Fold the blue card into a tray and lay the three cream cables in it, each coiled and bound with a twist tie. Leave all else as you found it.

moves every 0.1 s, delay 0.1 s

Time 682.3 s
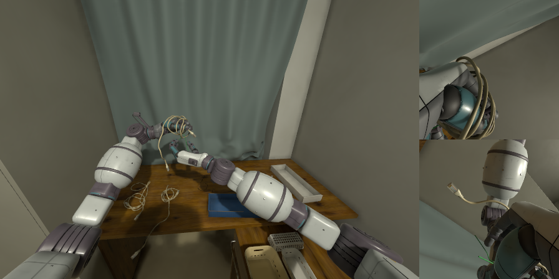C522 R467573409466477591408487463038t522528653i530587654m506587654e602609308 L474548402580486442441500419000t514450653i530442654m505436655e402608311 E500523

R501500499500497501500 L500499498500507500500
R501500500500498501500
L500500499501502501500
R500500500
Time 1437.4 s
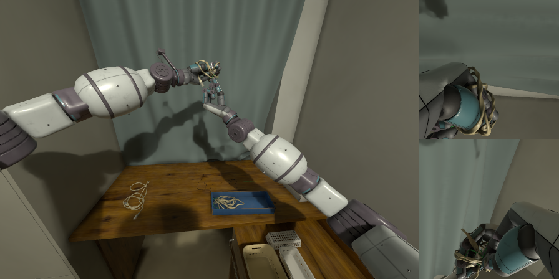C522 R503502419491406534409521535000t519548654i526560654m508556579e604593316 L506486427593463503487459410000t516442652i531443653m505435656e383528316 E500523

R503500502506516493500 L502500501499500500500
R503501503506516492500 L502500501
R503500503506516492500e465529496 L502499501
R503500502506516493500e467525497 L502500501499499500500
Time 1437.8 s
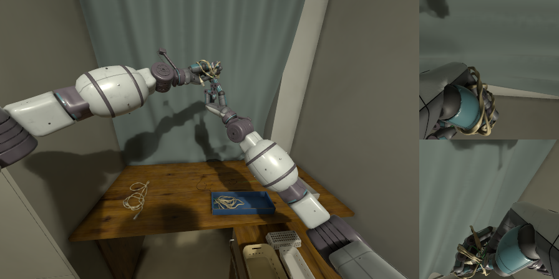C522 R504502420486405527425528560000t519548654i526560654m508556579e591607314 L507485427593463503486458410000t516442652i531443653m505435656e384527316 E500523

R503501502506516493500 L502500501
R504500501506517492500e475517497 L502500500499500500500
R503500501506517492500e478513497 L502499500
R503499501506516492500 L502499501
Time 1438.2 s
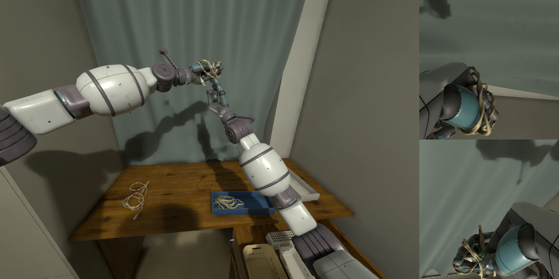C522 R505502420481405523442530576000t519548654i526560654m508556579e580615313 L508485427593462504487457411000t516442652i531443653m505435656e384525316 E500523

R504500502506516492500 L502500501499500500500
R503500501506516492500e482509498 L503501501
R503500501506516492500
R503499501506515492500e486506499 L502499501499500501500
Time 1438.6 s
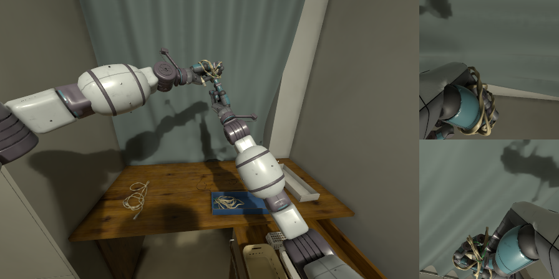C522 R507502421474406520465528589000t519548654i526560654m508556579e573619312 L509485428593462505487456411000t516442652i531443653m505435656e385525316 E500523

R504500501505516492500 L502500501
R504499501506516492500e487505498 L503500501499500500500
R503499501506516492500e489504499
R504499501506515491500 L502500501
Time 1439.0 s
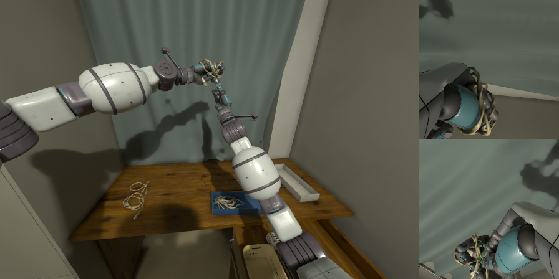C522 R508502421466408519490523597000t519548654i526560654m508556579e568621311 L510485428593463505487455412000t516442652i531443653m505435656e386523317 E500523

R504500500506515491500 L502501501499500500500
R504498500507516491500e487504498 L503499500
R503498500506516492500e488503498 L502498500499500500500
R503499500506516492500 L502499500
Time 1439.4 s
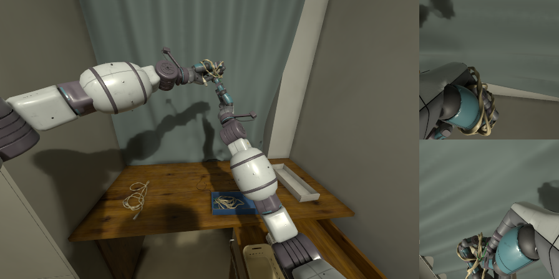C522 R509501421457412519518513598000t519548654i526560654m508556579e565622311 L511485428593463505487454412000t516442652i531443653m505435656e386523317 E500523

R503500501506514492500e489504499 L502500501
R502501501504509495500
hold
hold
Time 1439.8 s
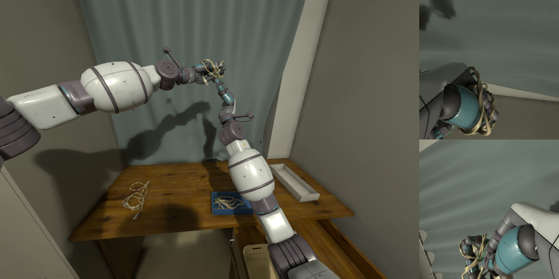C522 R510501422452415521534504594000t519548654i526560654m508556579e561623311 L511485429593463506487454412000t516442652i531443653m505435656e387522317 E500523

R500499499500500500500
hold
hold
hold
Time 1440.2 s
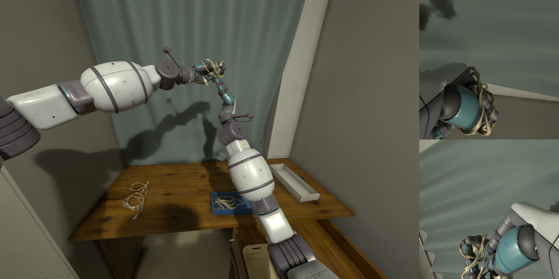C522 R510501421452415521534504594000t519548654i526560654m508556579e561623311 L511485429593463505487454412000t516442652i531443653m505435656e387522317 E500523

R502500500502506496500e500499500 L501500501499500500500
R503499500505512492500e502498500 L502500501
R504498500506516490500e506497502 L503499500499500500500
R504499500506516491500e512495503 L503501500
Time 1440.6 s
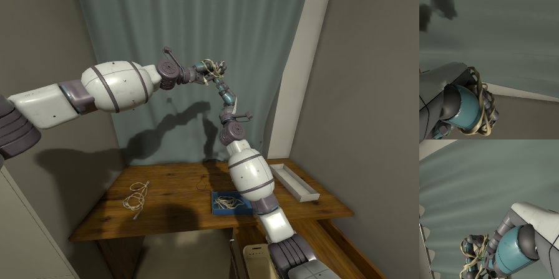C522 R511501422449417523545497589000t519548654i526560654m508556579e562623311 L512485429593463506486453413000t516442652i531443653m505435656e387522317 E500523

R504499500506515491500e522490505 L502501501499499500500
R503497499507515490500e530484506 L502499501
R504498499507515490500e530483506 L502499501499500500500
R504499499506515490500e521488504 L503500500
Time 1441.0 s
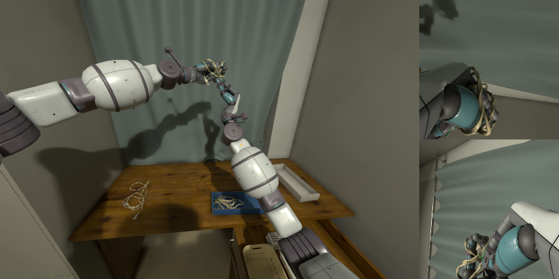C522 R512501422444422527560484578000t519548654i526560654m508556579e570619313 L512485429592463507487452413000t516442652i531443653m505435656e388520317 E500523

R503499500506515490500e512492503 L502500501499500500500
R502499500506515490500 L502500501
R503498500507515491500e500499501 L501500501
R503498499507515490500 L502500501499500501500
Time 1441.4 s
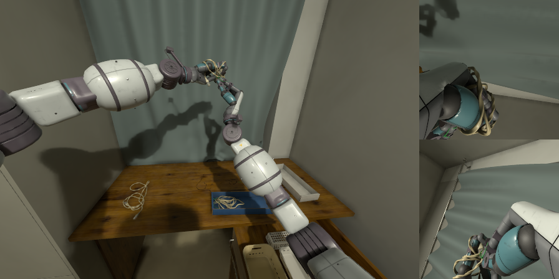C522 R513500422439429535574466559000t519548654i526560654m508556579e577615314 L513485430592463507487451414000t516442652i531443653m505435656e389519317 E500523

R503500500506515490500 L503500502
R504499500506515490500 L503500502
R503501501507515490500 L504503503499499500500
R503501503507515490500 L502503504
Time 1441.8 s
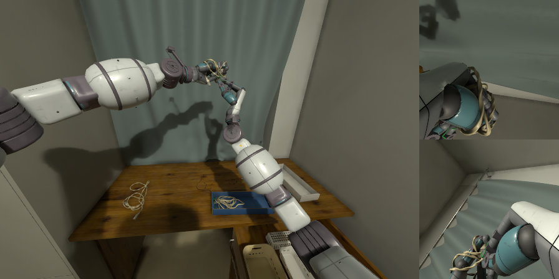C522 R515500422438434542578450538000t519548654i526560654m508556579e578614314 L514485431593463508487450414000t516442652i531443653m505435656e390519318 E500523

R503502505508514490500 L502502506500498500500
R502505507508514490500 L502505508
R503506509508514491500 L503507511500497501500
R503508512508514491500 L503510513500497501500
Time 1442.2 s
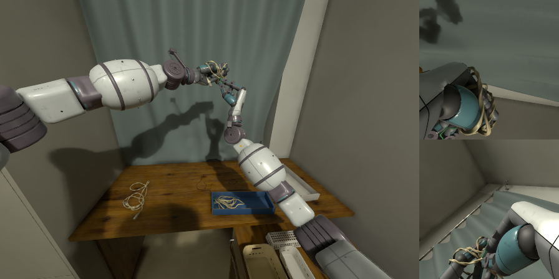C522 R516502424438438548576436515000t519548654i526560654m508556579e582609316 L515487433593463510489450414000t516442652i531443653m505435656e391518318 E500523

R504508513509514490500 L503509513501497501500t507487496
R503509514509514490500 L503510514501496501500t507489497
R503510514509513490500 L503510515501496501500
R503510514509513490500 L503510514501496501500t507487495
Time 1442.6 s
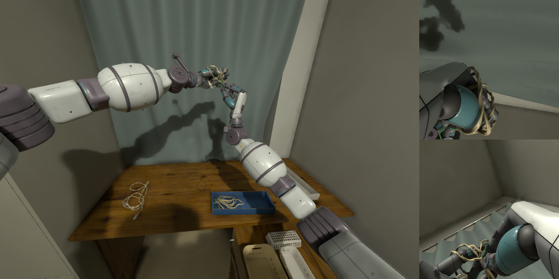C522 R517505429440440553568427494000t519548654i526560654m508556579e585604318 L516491438593465513494450413000t516442652i531443653m505435656e395518320 E500523

R503510514509514491500 L502511515501496501500t507489496
R502509514509514491500 L503509515501496501500
R502510514509514491500 L503510515501496501500
R503510514510514491500 L503510514501496501500
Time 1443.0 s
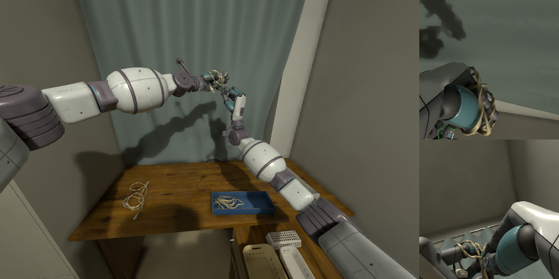C522 R519510436443440557552421468000t519548654i526560654m508556579e585598321 L518495446592466518500452412000t516442652i531443653m505435656e399518322 E500523

R502511514510514491500 L503510514501496501500
R502509514509514492500 L502509515501496501500
R501510515509514492500e492482508 L503510515501497502500
R502510514508514492500e494481508 L503510514500497501500
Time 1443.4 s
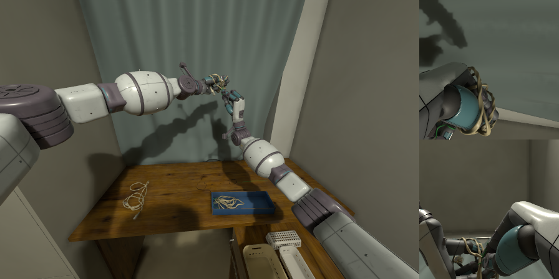C522 R520514442448438559534421448000t519548654i526560654m508556579e581592325 L519500452592467522505453412000t516442652i531443653m505435656e404518324 E500523

R502506509505509495500 L501506509500497500500
R501502503502503498500
hold
hold
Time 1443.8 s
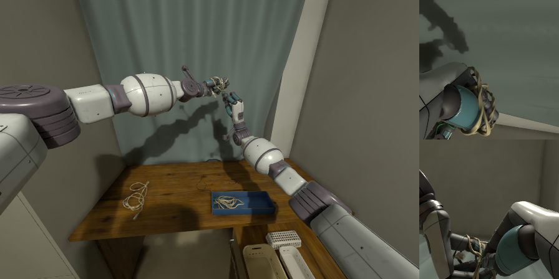C522 R520517445451437561523423440000t519548654i526560654m508556579e579586327 L519502455591467525507454412000t516442652i531443653m505435656e407518325 E500523

hold
L500501501500500501500
hold
R500500501
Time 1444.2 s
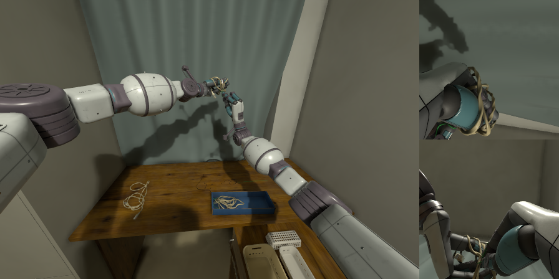C522 R520516445451438561523423440000t519548654i526560654m508556579e579586327 L519502455591468525508454412000t516442652i531443653m505435656e407517325 E500523

hold
L500499499
hold
hold
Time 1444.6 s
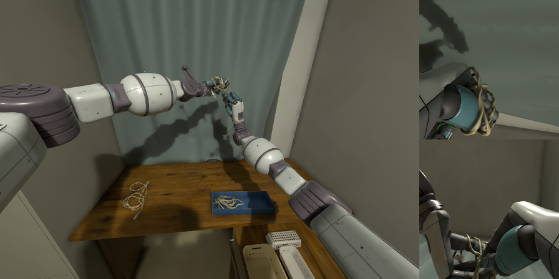C522 R520516445451438561523423440000t519548654i526560654m508556579e579586327 L520502455591468525508454412000t516442652i531443653m505435656e407517325 E500523

hold
R499496495496494503500 L499496495500502499500
R498492489493489506500 L498492489499503499500
R498490486491487507500 L497491486499503499500
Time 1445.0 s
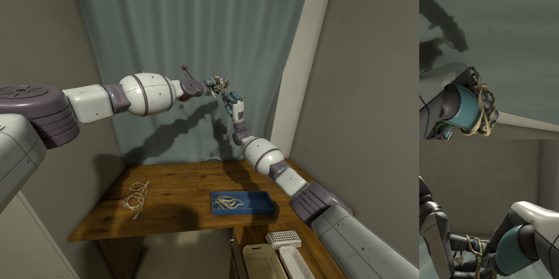C522 R520515444449438560528422444000t519548654i526560654m508556579e580587327 L519501454592467523506454412000t516442652i531443653m505435656e406518325 E500523

R498490486492488507500 L497489485499503499500
R499492489493490506500t504521491i503484492m500499503 L498493488499503499500
R499496492494492505500t502501498i499506500m500500507 L499495492
R499498496496494504500t502486499i497519501m500497511 L499498496500502500500
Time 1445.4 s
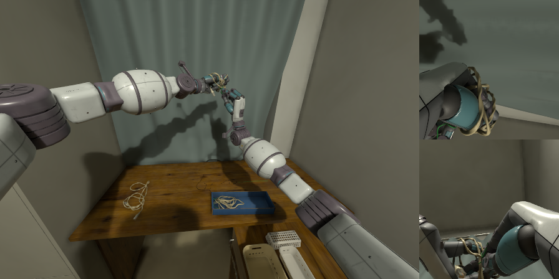C522 R519512439445440558544420459000t519548653i526561654m508555580e584592324 L518497448592466520502452412000t516442652i531443653m505435656e402517324 E500523

R500498498498496503500t502483501i496525502m500499510 L499498498
Rt502483501i497522500m500500507 L499499499
R500499499t500493500i498513499m500500503
Rt500499500i499503499m500501502
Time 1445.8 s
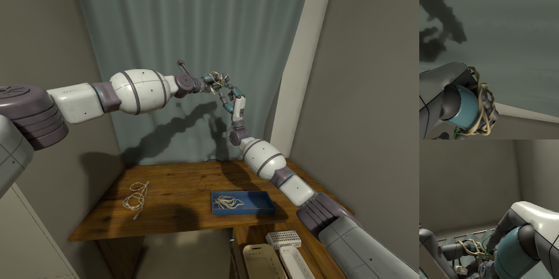C522 R519511438444440558548420464017t522532653i523585655m509554592e585594323 L518497447592466519501452412000t516442652i531443653m505435656e401518323 E500523

Ri500499500
Ri500497501
R501502499i500497501
R504508494499499500500 L500499499
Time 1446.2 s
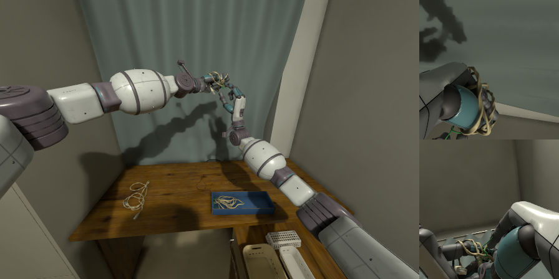C522 R519511438444440557548420464017t522533653i522586655m509554593e585594323 L518497447592466519501452412000t516442652i531443653m505435656e401518323 E500523

R507514488498497502500i500498500 L499498496500501500500
R507510484495493505500 L499494492499502500500
R503502482493489507500 L499492488499503499500
R500496482492487508500 L497488485499503499500
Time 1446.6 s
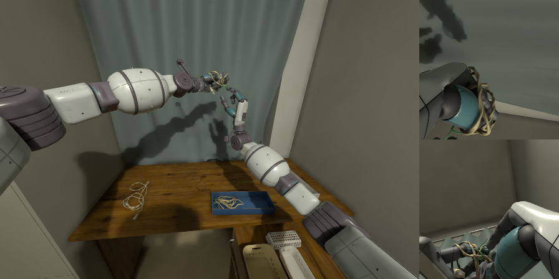C522 R521515433443441557554421471016t522533653i523584655m509554593e588599319 L518495445592466518499451413000t516442652i531443653m505435656e399518322 E500523

R499497482492486509500 L496491485499503499500
R498496483492486509500 L496490486499504499500
R499495484491487509500 L498492487499504499500
R499494485491487509500 L498491487499504499500
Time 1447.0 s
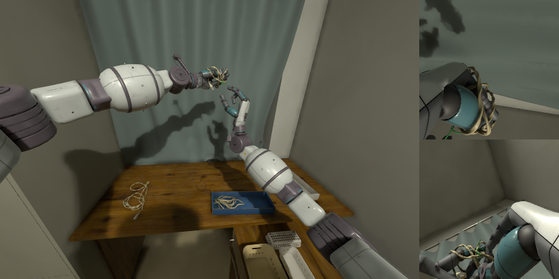C522 R521513426440440553566425490016t522533653i523584655m509554593e591606315 L517491440593465515495450413000t516442652i531443653m505435656e396518321 E500523

R498493485492487510500 L498490486499504499500
R497493486492487510500 L497491487500503499500
R497494488492487509500 L497492489500503499500e493500496
R497496491493486509500e496510495 L497494491e494499497
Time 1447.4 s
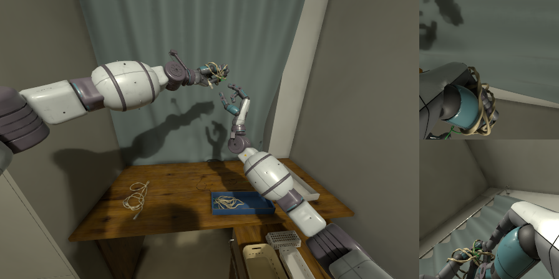C522 R520511420438438549575435513016t522533653i523584655m509554593e590613311 L516488434593464511490450414000t516442652i531443653m505435656e392519319 E500523

R498498494493486510500e495508496 L497495493500502500500e495500497
R498499496494486510500 L498497496e496502498
R497500498494486510500 L498499497e497502499
R497500499494486510500 L498499498501501500500e498503500
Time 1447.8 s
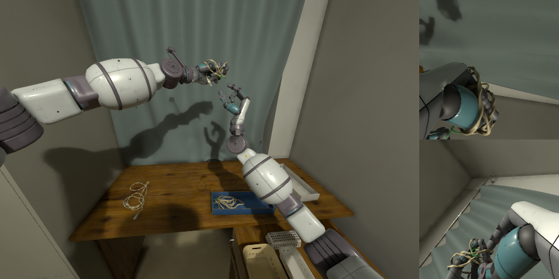C522 R519509417438434542578448535016t522533653i523584655m509554593e588617309 L514485431593463508488450415000t516442652i531443653m505435656e390518318 E500523

R497500499494487509500 L498498498e498501499
R498501500496492505500 Le499502500
L500500499
hold
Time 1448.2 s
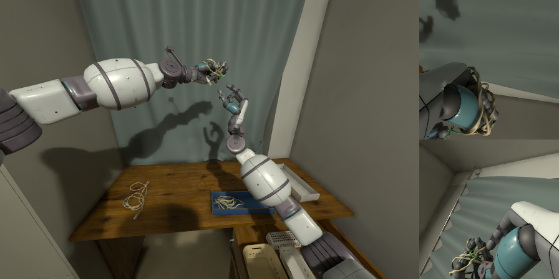C522 R518509416439430537576461552016t522533653i523584655m509554593e586619308 L514485430593463507487450414000t516442652i531443653m505435656e389519317 E500523

hold
hold
hold
hold
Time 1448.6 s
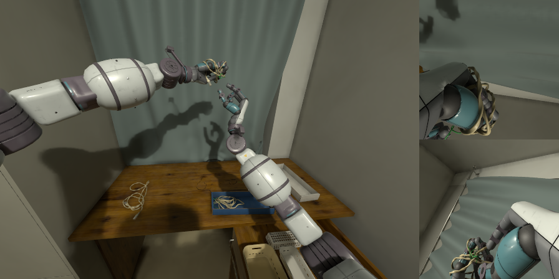C522 R518509416439430537576461552016t522533653i523584655m509554593e585619308 L514485430593463507487450414000t516442652i531443653m505435656e389519317 E500523

R500499499
hold
hold
hold
R498501501497494504500 L499500500
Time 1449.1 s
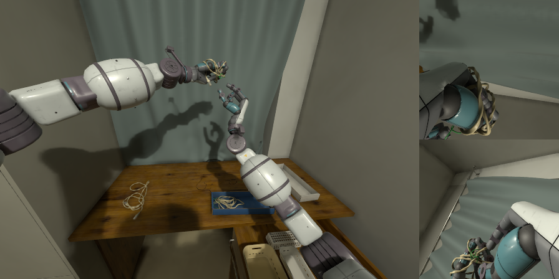C522 R518509416439430537576461552016t522533653i523584655m509554593e585619308 L514485430593463507487450414000t516442652i531443653m505435656e389519317 E500523

R497502501495488508500 L498500499
R497502501494486509500 L498500499501500500500
R496501501494486509500 L498500499
R497501501494486509500 L498500499
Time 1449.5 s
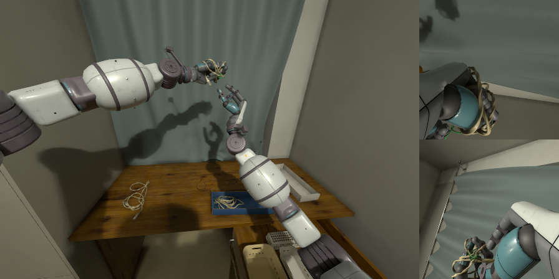C522 R517509416440427533571471564016t522533653i523584655m509554593e584620308 L513485429593463507487451414000t516442652i531443653m505435656e388519317 E500523

R497502501494485509500 L498499499501500500500
R497502500494485509500 L498499500
R496502500494486509500 L498500500501500500500
R496502501494486509500 L497500499
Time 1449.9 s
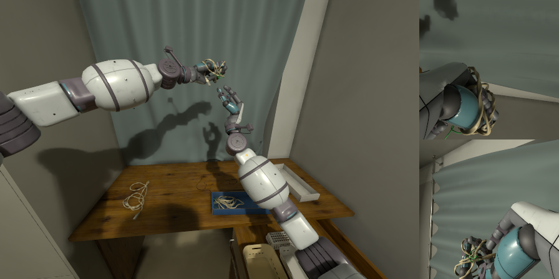C522 R516510416444421527558485580016t522533653i523584655m509554593e582622307 L513485429593463507487452413000t516442652i531443653m505435656e388520317 E500523

R496501501494485509500
R497501500494485509500 L498500499501500500500
R497501500494486509500 L498500499
R497501500494486509500 L498501500501500500500
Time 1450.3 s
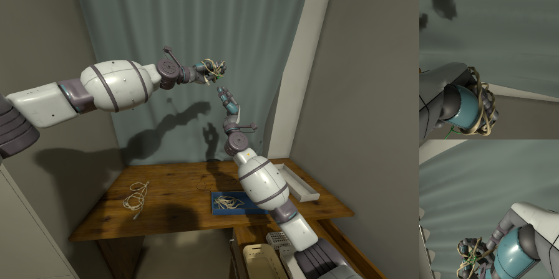C522 R514510416451416522539501592016t522533653i523584655m509554593e581623307 L511485429593463506487453413000t516442652i531443653m505435656e387521317 E500523

R496501500495485509500 L498500500
R496501500494485508500 L498501500501500500500
R496502500494486508500 L498500499
R497500499494486508500 L498500499501500500500
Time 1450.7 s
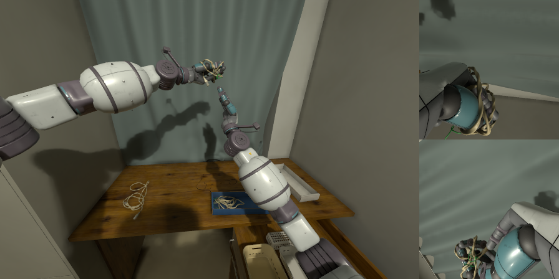C522 R513510416458411519517513598016t522533653i523584655m509554593e582623307 L510485429593463506487454412000t516442652i531443653m505435656e387522317 E500523

R496502499495486508500
R498500500497491505500 L499500499
hold
hold
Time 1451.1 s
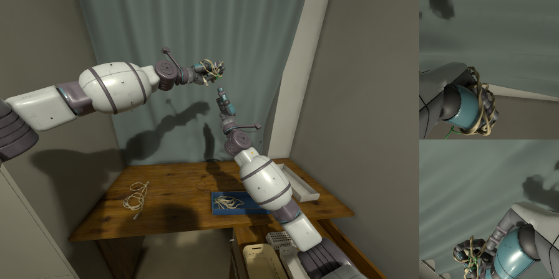C522 R512511416464409518500519598016t522533653i523584655m509554593e583622307 L510485428593463505487454412000t516442652i531443653m505435656e386523317 E500523

hold
hold
R498500499497494503500 L499499500
R497501499495488507500 L498499500501500500500
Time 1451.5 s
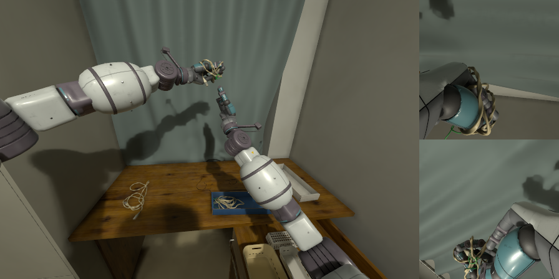C522 R512511416463409518500520598016t522533653i523584655m509554593e584622307 L510485428593463505487454412000t516442652i531443653m505435656e386523316 E500523

R497500499494485508500 L498500499
R496501499494485508500 L498501499
R496500499495485508500 L498500499501500500500
R496501499494485508500 L498500499
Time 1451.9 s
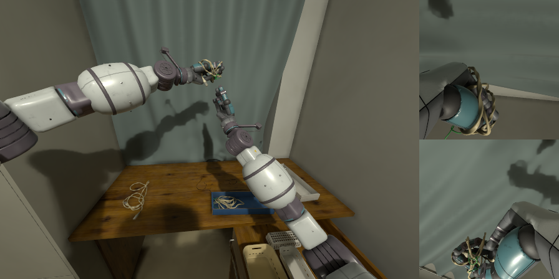C522 R511511415471406519476526593016t522533653i523584655m509554593e587620307 L509485428593463505487455411000t516442652i531443653m505435656e385523316 E500523

R497501499494485508500 L498501500501500500500
R498500499494485508500 L498500500
R497501499495485508500 L498500499
R497500499495485508500 L498500499501500500500
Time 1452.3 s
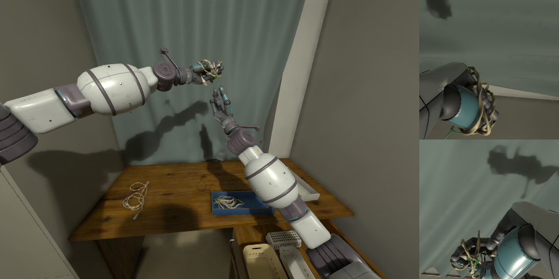C522 R510511415478405521453530583016t522533653i523584655m509554593e589619307 L508485428593463505487456411000t516442652i531443653m505435656e385525316 E500523

R496500499494485508500 L498499499
R497500499494485508500 L498501499
R497500498494485508500 L498500499501500500500
R497500498495484507500 L498500499
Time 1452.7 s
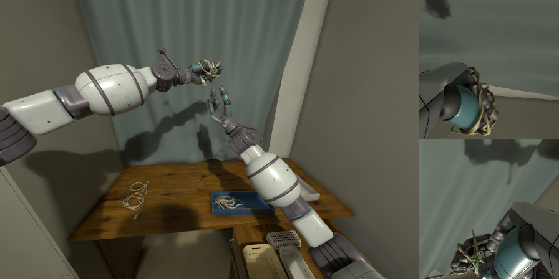C522 R509511415485404525433529568016t522533653i523584655m509554593e591618307 L507485427593463504487457410000t516442652i531443653m505435656e384525316 E500523

R497500498495484507500 L498500500
R497500499494485508500 L498499499501500500500
R497500498494485508500 L498500499
R498499498495485507500 L498500499501500500500
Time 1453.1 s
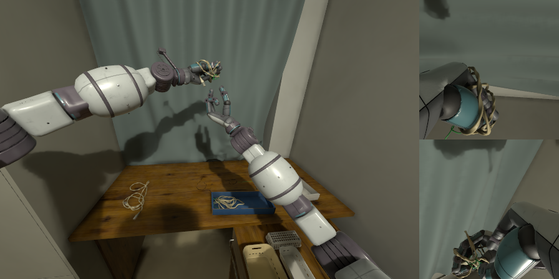C522 R508511414489405530418525551016t522533653i523584655m509554593e593616307 L507485427593463504487458410000t516442652i531443653m505435656e383526316 E500523

R498499498495485507500 L498500500
R498500499495485508500 L498500500
R498500499494485508500 L498500499501500500500
R498499498494484507500 L498500499
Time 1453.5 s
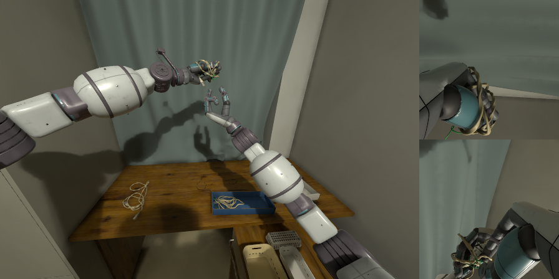C522 R507511414494407536405517527016t522533653i523584655m509554593e594615308 L506485427593463504487459410000t516442652i531443653m505435656e383527316 E500523

R498499498495484507500 L498500499
R498500499495486507500e503494502 L498500499501500500500
R499501499497491505500
hold
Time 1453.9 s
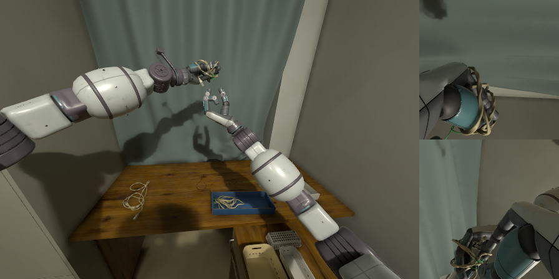C522 R506511414495410542401508506016t522533653i523584655m509554593e596613309 L505485426593463503487460409000t516442652i531443653m505435656e382528316 E500523

R500500500
hold
hold
R511508514493500502500
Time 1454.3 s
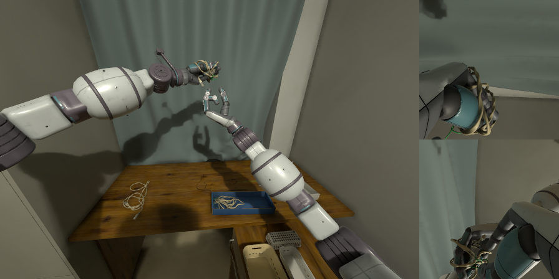C522 R506511413495409542400507504016t522533653i523584655m509554593e596613309 L505485426593463503487461409000t516442652i531443653m505435656e382529316 E500523

R522516528485500505500
R528521535481501507500
R528521534481501507500
R527522532482500507500
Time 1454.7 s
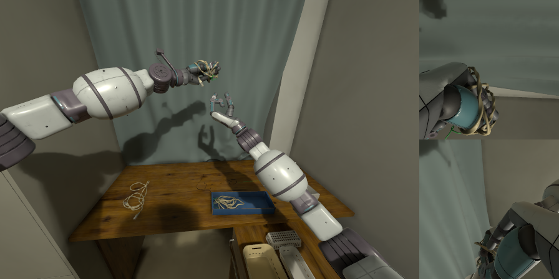C522 R514517423500418557400502504016t521533653i523584655m509554593e598613308 L505486426593463503487461409000t516442652i531443653m505435656e382529316 E500523

R527521530482500507500
R527523529481501507500
R528524528481501507500
R528527526482501508500
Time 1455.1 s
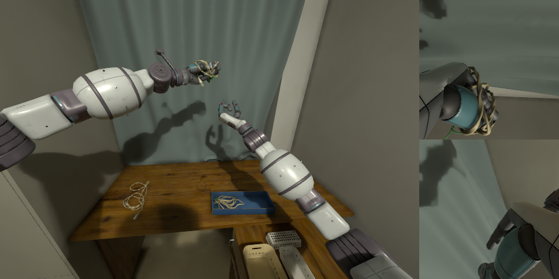C522 R527528439509438578400492506016t521533653i523584655m509554593e602611307 L505485426593463503487461409000t516442652i531443653m505435656e382529316 E500523

R528527524482501508500
R527528523482501508500
R527527521482501508500
R526529518482501509500
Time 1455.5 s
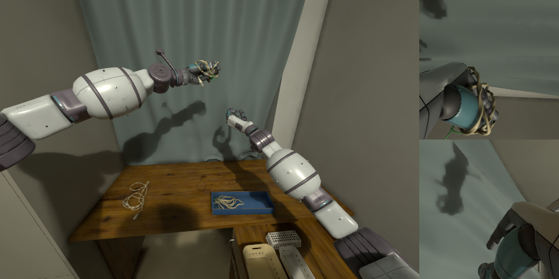C522 R539541449516462591402482510016t521533653i523584655m509554593e606609306 L505485426593463503487461409000t516442652i531443653m505435656e382529316 E500523

R528529517482501509500
R527530515482501509500e512492497 L501500500
R527529513483501509500 L502502500
R525531511483501509500 L504505499499501501500
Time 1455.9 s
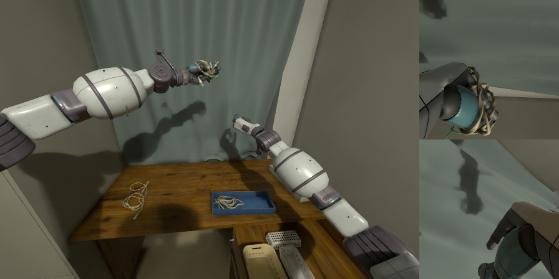C522 R551554457521488597405473517016t521533653i523584655m509554593e611605305 L505485426593463503487461409000t516442652i531443653m505435656e382529316 E500523

R525530509483501510500 L505508498499501502500
R526529507483501510500 L508510496499500502500
R525529505483501510500 L511514495498500503500
R524528503483502510500 L513517494497501503500
